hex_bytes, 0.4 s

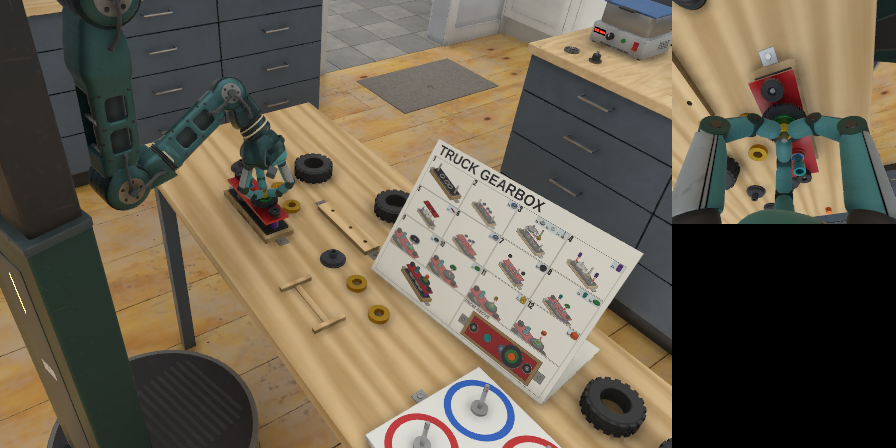R -118 759 1035, 0 100 0, -97 0 23, 11, tips 0 -13 136, 12 7 135, -12 7 136. Base. Camera 836, 3 63 78, 100 -5 0

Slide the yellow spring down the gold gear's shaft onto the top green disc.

8008007EC800800800DD980078A81087285782A79184981D800800800
